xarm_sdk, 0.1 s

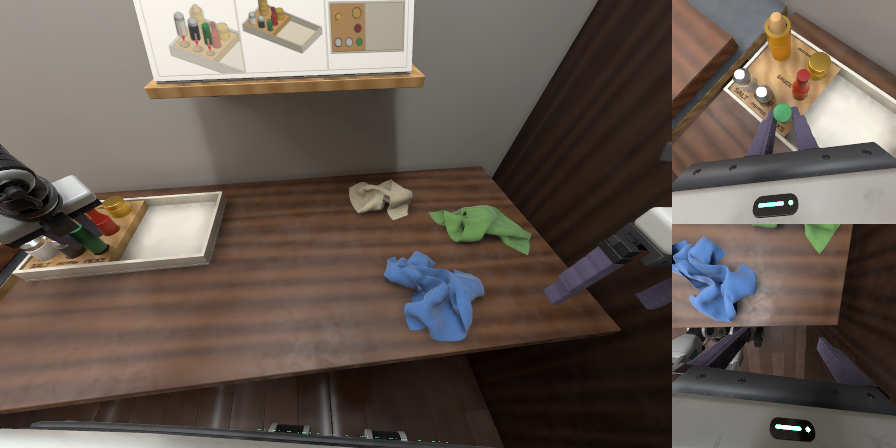R 328 -388 958, 0 -1 -100, 0 -100 1, 128. L 445 562 892, 27 41 -87, 84 -54 0, 29. Base. Head 3 49. Camera 148 4 1303, 66 3 -75, 5 -100 0
right.set_servo_cartesian([327.9, -388.2, 957.6, 179.6, 0.0, 0.0])
right.set_gripper_position(850)
left.set_servo_cartesian([444.8, 561.5, 892.1, 179.9, -29.6, 57.2])
left.set_gripper_position(191)
base.move(0.0, 0.0, 0.0)
head.move(3.0, 48.7)

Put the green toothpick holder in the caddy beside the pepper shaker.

right.set_servo_cartesian([327.9, -388.4, 957.6, 179.7, 0.0, 0.0])
left.set_servo_cartesian([449.4, 568.8, 887.0, 179.7, -29.9, 57.1])
left.set_gripper_position(70)
base.move(0.0, -0.1, 0.0)
head.move(2.9, 48.6)
